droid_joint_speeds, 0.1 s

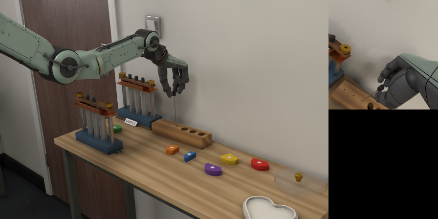R joints -10 44 52 2 -55 -3, 858 166 192, 9 1 -100, 97 22 9, 22, tips 20 35 149, 31 77 150, 8 77 150, -14 48 79. Torso joints 759. Base. Camera -97 -1155 749, 53 77 -36, 81 -58 -5

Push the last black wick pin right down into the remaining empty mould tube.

[0.00, 0.00, 0.00, 0.00, 0.00, 0.00, 0.89, 0.000, 0.000, 0.000, 0.000, 0.000, 0.000, 0.000, 0.000, 0.000, 0.000, 0.000, 0.000, 0.000, 0.000, 0.000, 0.00]
